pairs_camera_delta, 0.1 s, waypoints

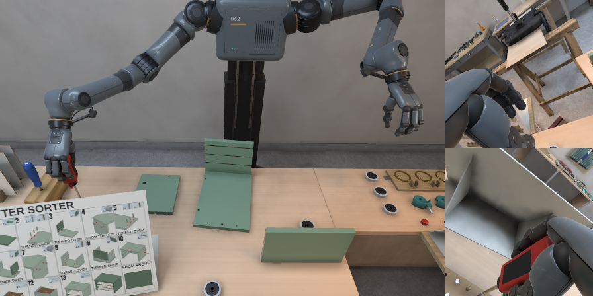R -482 72 901, -2 79 62, -1 62 -79, 36, tips 8 20 122, 25 68 124, 6 76 124, -15 70 121. L 534 -65 878, 2 84 54, -25 -51 82, 36, tips 17 -21 124, 26 -73 125, 6 -73 124, -15 -74 121. Base. Camera 830, 1 -78 -62

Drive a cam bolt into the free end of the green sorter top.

R: position x=+0 y=-1 z=+0 rotation rx=+0.7 ry=-0.2 rz=+0.3 grip=-15 thumb thumb_x=+13 thumb_y=+47 thumb_z=-20 index index_x=-2 index_y=-26 index_z=-11 middle middle_x=+0 middle_y=-16 middle_z=-5 ring ring_x=+1 ring_y=-7 ring_z=-2 | L: position x=+0 y=+0 z=+1 grip=+1 thumb thumb_x=+0 thumb_y=-1 thumb_z=-1 index index_x=+0 index_y=-1 index_z=+0 middle middle_x=+0 middle_y=+0 middle_z=+0 ring ring_x=+0 ring_y=-1 ring_z=+0
